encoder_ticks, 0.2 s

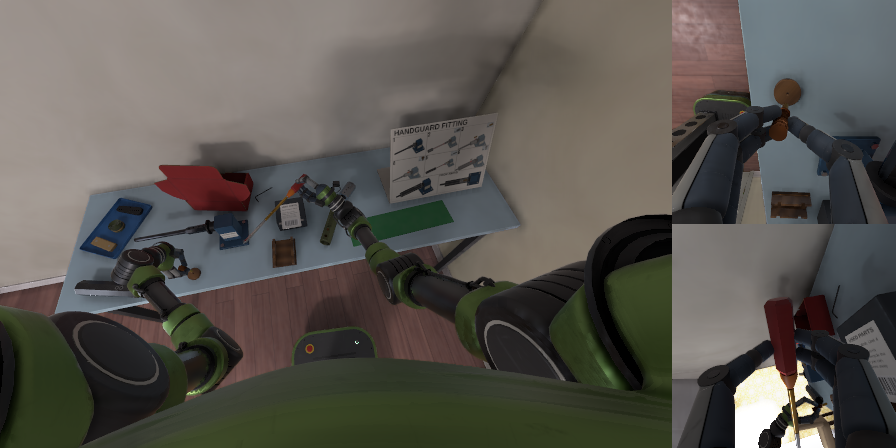R joints -13 20 42 147 -67 38, 669 57 212, 62 76 -18, -16 -10 -98, 19, tips 0 -18 145, 12 18 146, -12 18 146. L joints 44 3 89 30 -65 130, 443 502 98, 1 -1 -100, 100 0 1, 3, tips 0 11 143, 12 -11 146, -12 -9 146. Torso joints 835. Base. Camera 98 -6 961, 47 -6 -88, -12 -99 0
1902,2274,2529,3717,1287,2476,19,0,-18,145,12,18,146,-12,18,146,2554,2087,3064,2395,1309,3524,3,0,11,143,12,-11,146,-12,-9,146,835,0,0,2048

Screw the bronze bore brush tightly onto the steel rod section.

1916,2270,2550,3715,1298,2489,4,0,8,133,12,-7,134,-12,-8,133,2556,2080,3120,2437,1260,3584,0,0,-11,131,12,9,136,-12,10,137,835,0,0,2048
